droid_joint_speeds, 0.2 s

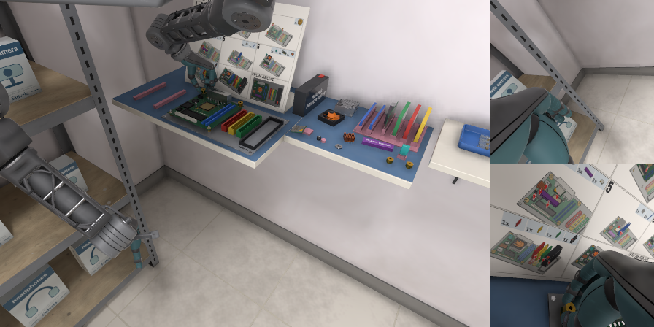R joints 48 -7 -83 49 18 -91 123, 530 14 914, 0 1 -100, 53 -85 -1, 9, tips 15 35 123, 24 58 125, 6 60 125, -10 40 64. L joints -9 8 -83 45 -47 -63 145, 76 112 632, -1 0 -100, -88 -48 1, 96, tips 15 12 123, 21 -106 124, 4 -106 125, -13 -107 122. Torso joints 576. Camera -371 -267 1364, 76 11 -64, 15 -99 0

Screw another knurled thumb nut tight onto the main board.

[0.11, 0.57, -0.43, 0.87, -0.03, 0.56, -0.75, 0.86, 0.000, -0.008, 0.000, 0.002, 0.007, 0.000, -0.002, 0.005, 0.000, 0.000, 0.000, 0.000, 0.01, -0.02, 0.00, -0.06, -0.01, 0.03, 0.02, 0.00, 0.000, 0.000, 0.000, 0.000, 0.000, 0.000, 0.000, 0.000, 0.000, 0.000, 0.000, 0.000, 0.008]
